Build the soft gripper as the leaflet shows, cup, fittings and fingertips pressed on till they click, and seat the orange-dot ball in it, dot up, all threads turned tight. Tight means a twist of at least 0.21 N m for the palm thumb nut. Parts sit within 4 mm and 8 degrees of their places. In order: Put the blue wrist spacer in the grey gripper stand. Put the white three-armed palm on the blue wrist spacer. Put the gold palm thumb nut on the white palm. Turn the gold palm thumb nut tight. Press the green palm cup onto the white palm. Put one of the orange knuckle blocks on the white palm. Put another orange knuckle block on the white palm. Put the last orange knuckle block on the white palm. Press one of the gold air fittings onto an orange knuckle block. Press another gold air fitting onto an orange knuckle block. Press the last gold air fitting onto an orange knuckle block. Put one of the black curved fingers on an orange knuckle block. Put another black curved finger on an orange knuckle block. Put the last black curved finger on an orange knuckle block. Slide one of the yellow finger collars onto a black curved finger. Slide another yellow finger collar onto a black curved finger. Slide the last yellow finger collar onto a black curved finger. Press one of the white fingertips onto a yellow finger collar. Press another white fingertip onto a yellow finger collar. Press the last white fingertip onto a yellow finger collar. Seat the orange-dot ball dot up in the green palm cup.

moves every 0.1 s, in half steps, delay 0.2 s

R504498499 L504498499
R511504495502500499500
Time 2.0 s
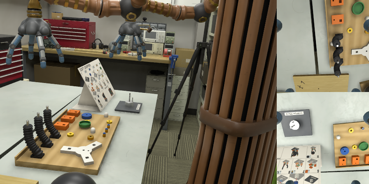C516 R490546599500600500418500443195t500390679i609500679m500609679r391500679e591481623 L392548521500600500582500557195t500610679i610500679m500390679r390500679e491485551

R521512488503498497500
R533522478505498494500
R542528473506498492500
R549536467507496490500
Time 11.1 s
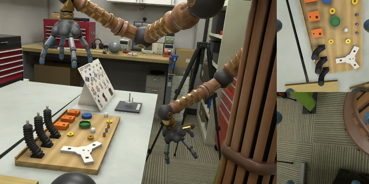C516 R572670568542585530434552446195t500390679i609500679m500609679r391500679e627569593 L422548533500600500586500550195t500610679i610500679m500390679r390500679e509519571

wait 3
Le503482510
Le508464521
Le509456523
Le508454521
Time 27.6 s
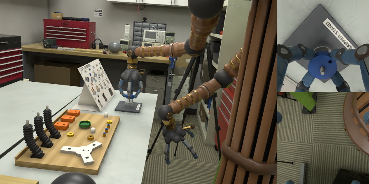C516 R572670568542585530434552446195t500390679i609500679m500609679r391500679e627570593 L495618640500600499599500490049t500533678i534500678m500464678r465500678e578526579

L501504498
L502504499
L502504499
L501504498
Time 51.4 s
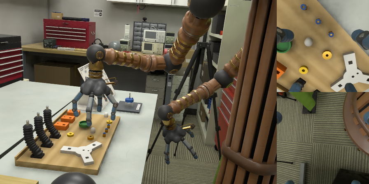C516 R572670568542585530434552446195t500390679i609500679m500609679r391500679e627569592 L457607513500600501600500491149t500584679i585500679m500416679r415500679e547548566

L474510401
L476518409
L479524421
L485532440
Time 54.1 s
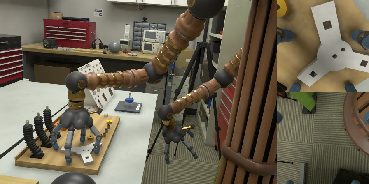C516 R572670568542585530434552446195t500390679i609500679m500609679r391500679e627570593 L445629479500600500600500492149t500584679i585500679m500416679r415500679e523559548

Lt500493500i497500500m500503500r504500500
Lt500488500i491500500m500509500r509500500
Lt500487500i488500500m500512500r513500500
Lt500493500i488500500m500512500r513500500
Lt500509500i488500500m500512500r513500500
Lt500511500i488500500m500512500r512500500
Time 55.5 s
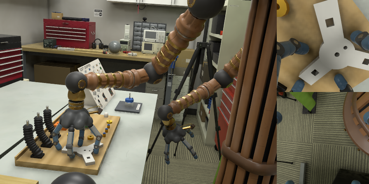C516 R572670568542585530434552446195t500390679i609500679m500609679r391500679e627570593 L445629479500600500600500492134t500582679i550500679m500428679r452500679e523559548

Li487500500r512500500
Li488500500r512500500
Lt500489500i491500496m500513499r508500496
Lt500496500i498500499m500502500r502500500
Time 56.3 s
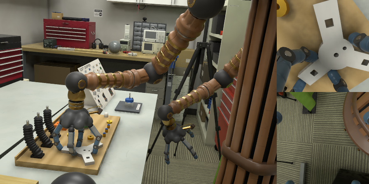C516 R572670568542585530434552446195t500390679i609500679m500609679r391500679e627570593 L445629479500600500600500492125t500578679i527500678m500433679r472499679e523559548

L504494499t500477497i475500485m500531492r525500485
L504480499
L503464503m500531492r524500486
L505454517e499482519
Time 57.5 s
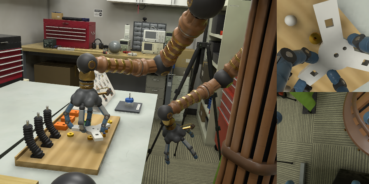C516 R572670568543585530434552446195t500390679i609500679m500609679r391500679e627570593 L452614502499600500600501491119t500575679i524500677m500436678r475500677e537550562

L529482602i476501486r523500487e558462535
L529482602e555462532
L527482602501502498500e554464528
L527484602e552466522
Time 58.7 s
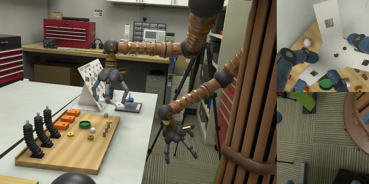C516 R572670568542585530434552446195t500390679i609500679m500609679r391500679e627570592 L469604571500600500600500490119t500575679i524500677m500436678r475500677e573528579

L527484600r522499488e515474508
L527484602e511474509
L529484600e505474511
L529482602e501474510
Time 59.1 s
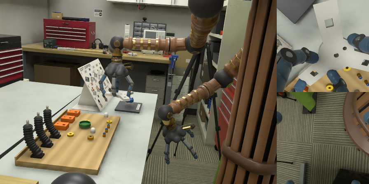C516 R572670568542585530434552446195t500390679i609500679m500609679r391500679e627569592 L474601592500600500599500490119t500575679i524500677m500436678r475500677e578522581

L527484600500502500500e495476510
L526488599e488480510
L526494597e482484509
L523502587e479490506
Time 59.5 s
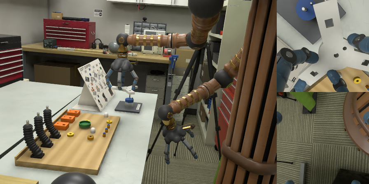C516 R572670568542585530434552446195t500390679i609500679m500609679r391500679e627570592 L481597618500600499599500489119t500575679i524500677m500436678r475500677e579516583

L520510571e476494505
L514524548e479504500
L508534527e479512498
L503534510e482514497
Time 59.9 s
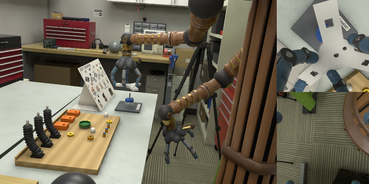C516 R572670568542585530434552446195t500390679i609500679m500609679r391500679e627570593 L486598635500600499599500489119t500575679i524500677m500436678r475500677e575513585

L500526500e490514495
L501514496e494510495
Le494502500
L501498498i477500487r521499489
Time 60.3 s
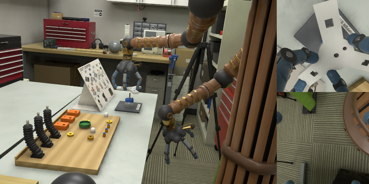C516 R572670568542585530434552446195t500390679i609500679m500609679r391500679e627570592 L487606641500600500599500489119t500575679i524500677m500436678r475500677e573516584

hold
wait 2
L499498496
hold
hold
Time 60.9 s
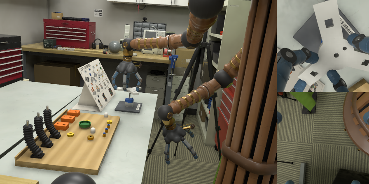C516 R572670568542585530434552446195t500390679i609500679m500609679r391500679e627570593 L487606641500600500599500489119t500575679i524499677m500436678r475499677e573516584

hold
L499498498
L499502498
L497504497
L497504497
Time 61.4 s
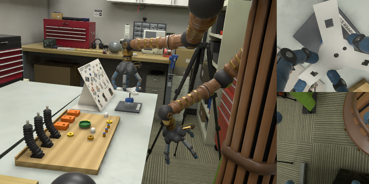C516 R572670568542585530434552446195t500390679i609500679m500609679r391500679e627570593 L487607641500600500599500489119t500575679i524499677m500436678r475499677e573517584

L498504499
L498506499
L498506499
L499506498
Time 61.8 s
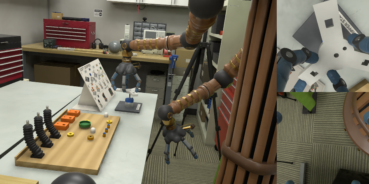C516 R572670568542585530434552446195t500390679i609500679m500609679r391500679e627570593 L486608641500600500599500489119t500575679i524499677m500436678r475499677e572517584

L501508498
L501508498
L501508498
L501508498
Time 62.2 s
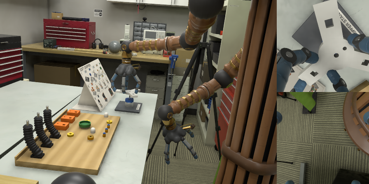C516 R572670568542585530434552446195t500390679i609500679m500609679r391500679e627570593 L486611641500600500599500489119t500575679i524499677m500436678r474499677e571519583

L501508498
L501508498
L501506498i478501488m501531492r520499490
L499506498
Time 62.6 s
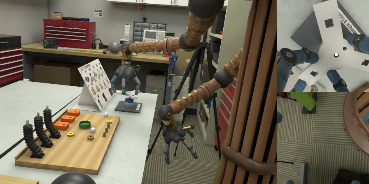C516 R572670568542585530434552446195t500390679i609500679m500609679r391500679e627570593 L486613641500600500599500489119t500575679i524499677m500436678r474499677e570520583

L499508498
L501508498
L502508499
L502508499
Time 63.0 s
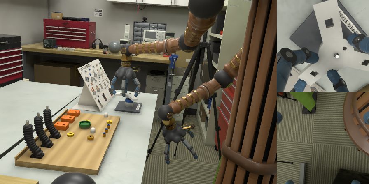C516 R572670568542585530434552446195t500390679i609500679m500609679r391500679e627570593 L486615641500600500599500489119t500575679i524500677m500436678r475499678e569521582

L501508498
L501508498
L501508496500496500500
L501506496500492500500e490498501
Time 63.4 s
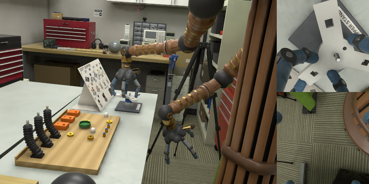C516 R572670568542585530434552446195t500390679i609500679m500609679r391500679e627570593 L486618641500600500599500489119t500575679i524500677m500436678r475499678e569522582

L501506496500492500500e490498501
L501508498e489502499
hold
L501502498
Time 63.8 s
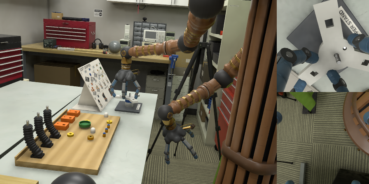C516 R572670568542585530434552446195t500390679i609500679m500609679r391500679e627570593 L486620640500600500600500494119t500575679i524500677m500436678r475499678e568522582

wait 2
L502500499t500489499i489500495m501516497r510499496
L502498499t500499500i499500500m500501500r501500500
L501494498t500501500i501500500m500499500r499500500
L501492498t500501500i501500500m500499500r499500500
L502484499t500502500i501500499m500499500r498500499
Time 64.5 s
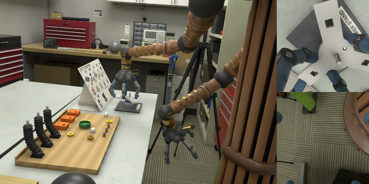C516 R572670568542585530434552446195t500390679i609500679m500609679r391500679e627570592 L486620640500600500600500494121t500576678i525500678m500435678r474499678e568522582

L501474498t500502500i502500499m500498500r498500499
L501462498t500508500i514500500m500492500r486500500
L499456498t500512500i525500501m500487500r475500501
L499462498t500515500i534500501m500484500r467500501
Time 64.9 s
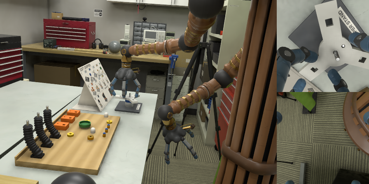C516 R572670568542585530434552446195t500390679i609500679m500609679r391500679e627570593 L486617640500600500600500493125t500578679i527500677m500433679r472499677e569521582

L501472498t500514500i537500501m500483500r464501501
L502486499500500500500t500511500i532500500r468501500e495488506
Lt500505500i523500500m500495500r478500500
Lt500500501m500501500
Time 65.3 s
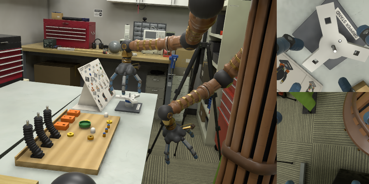C516 R572670568542585530434552446195t500390679i609500679m500609679r391500679e627570592 L486609640500600500600500494164t500597679i567500679m500413679r432500679e571518583

Lt500497500m500503500
L500496494t500485500i496500500r503500500
L497496482500502500500t500480500i490500500m500507500r509500500
L493498467500504500500t500483500i488500500m500512500r511500500
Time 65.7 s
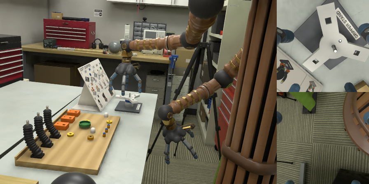C516 R572670568542585530434552446195t500390679i609500679m500609679r391500679e627570593 L486609640500600500600500494165t500597679i584500679m500412679r416500679e571517584

L490500451500506500500t500490500i488500500m500512500r511500500
L487498439500506500500t500495500i488500500m500512500r512500500
L483498426500508500500t500495500i488500500m500512500r512500500
L482500416500508500500t500494500i488500500m500512500r512500500e510516491
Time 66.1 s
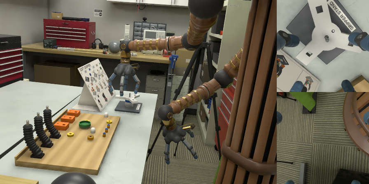C516 R572670568542585530434552446195t500390679i609500679m500609679r391500679e627570593 L484608632500600500599500490133t500577679i570500679m500424679r429500679e574519583

L480500408500510500500t500491500i488500500m500512500r512500500e506516492
L478498400498510501500t500488500i488500500m500512500r513500500e502518491
L476500396498510501500t500488500i488500500m500512500r513500500e497522490
L476498396498512501500t500488500i488500500m500512500r513500500
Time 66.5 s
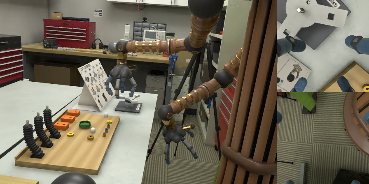C516 R572670568542585530434552446195t500390679i609500679m500609679r391500679e627570593 L479608613500600501598500483109t500568679i555500679m500439679r444500679e577522581

L477498398498512499500t500487500i488500500m500512500r513500500
L477500398498510499500t500487500i489500500m500512500r512500500
L476500396498510501500t500487500i495500500m500512500r506500500
L476498396500510500500t500487500i496500500m500505500r504500500e476524490
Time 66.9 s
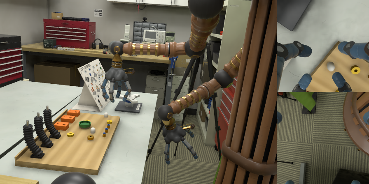C516 R572670568542585530434552446195t500390679i609500679m500609679r391500679e627570592 L474608591500600501597500474078t500551679i541500679m500454679r460500679e578528578

L477498398499512498500t500494500m500505500e471522492
L477500398498512499500t500494500m500504500e466528489
L476500396498510501500t500496498i493500498m500507498r506500497
L476498396500510500500t500497500i499500500m500502500r500500499
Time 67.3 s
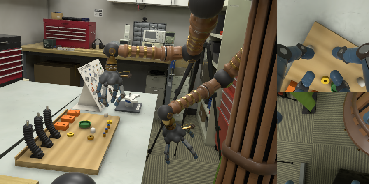C516 R572670568542585530434552446195t500390679i609500679m500609679r391500679e627569592 L469608571500600501594500467057t500538679i536500679m500462679r465500680e573534576

L479498398500510500500
L477498398498510501500
L477500398498512501500e450530479
L479502398500512500500
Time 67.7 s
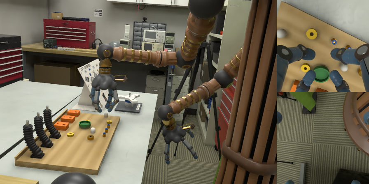C516 R572670568542585530434552446195t500390679i609500679m500609679r391500679e627570593 L463608545500600501591501458049t500534679i534500679m500466679r466500678e565541572

L479506400500510500500
L479510406500510500500
L483516418500510500500
L486524431498508501500
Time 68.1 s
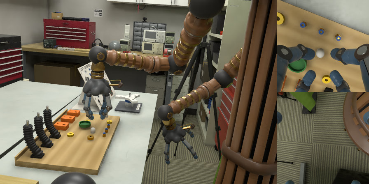C516 R572670568542585530434552446195t500390679i609500679m500609679r391500679e627570593 L458609526500600501587500451049t500534679i534500679m500465679r465500678e553549566

L491532455498506501500e481520478
L497536476501504502500
L501534489
L501524498
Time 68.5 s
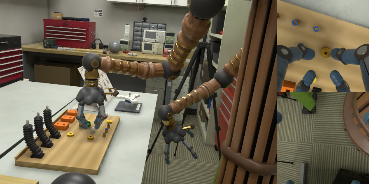C516 R572670568542585530434552446195t500390679i609500679m500609679r391500679e627570593 L454615511501600500584500445049t500534679i534500679m500465679r465500678e546555559

L502512499498500501500
hold
hold
hold
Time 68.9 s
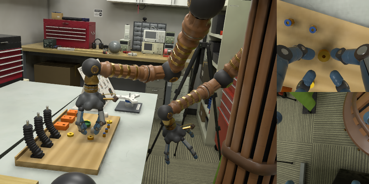C516 R572670568542585530434552446195t500390679i609500679m500609679r391500679e627570593 L454621509500600500583500445049t500534679i534500679m500465679r465500678e546557557

hold
hold
L504496501
hold
L504498501
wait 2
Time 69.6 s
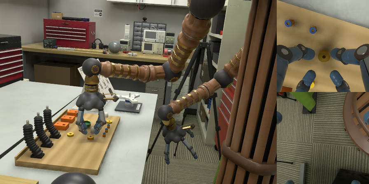C516 R572670568542585530434552446195t500390679i609500679m500609679r391500679e627570593 L454621510500600500583500445049t500534679i534500679m500465679r465500678e547557557

L503510497
L503522495
L503528497
L504528499
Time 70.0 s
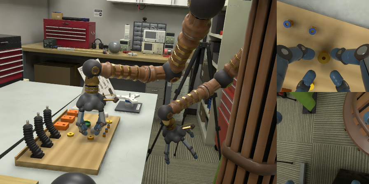C516 R572670568542585530434552446195t500390679i609500679m500609679r391500679e627570593 L455623509500600500583500445049t500534679i534500679m500465679r465500678e547558557

L504524499
L502518499
L502508499
hold
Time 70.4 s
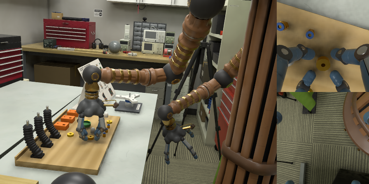C516 R572670568542585530434552446195t500390679i609500679m500609679r391500679e627570593 L455629509500600500583500445049t500534679i534500679m500465679r465500678e548559555

hold
Lt500494500i494500500m500506500r504500501
Lt500488500i489500500m500512500r510500501
Lt500487500i487500500m500513500r512500500
Lt500494499i494500499m500506499
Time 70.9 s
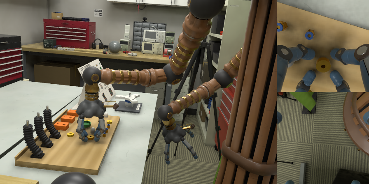C516 R572670568542585530434552446195t500390679i609500679m500609679r391500679e627570593 L455630509500600500583500445047t500533679i533500679m500466679r466500679e548560555

L502500499t500498499m500502499r503500499
Lt500492496i490500495m500511495r510500495
Lt500487494i483500491m500518491r516500491
Lt500486493i481500490m500520489r519500490
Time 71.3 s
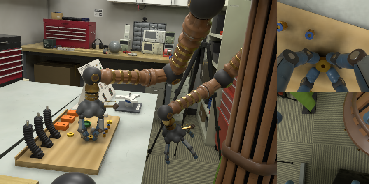C516 R572670568542585530434552446195t500390679i609500679m500609679r391500679e627570593 L455630509500600500583500445026t500522679i523500679m500476679r476500679e548560555

L502488499i483500491r517501491
L502472499t500488493i484500491m500518490e493488510
L504460507500492500500t500488494r515501492
L509452523500482500500i485500492m500517491
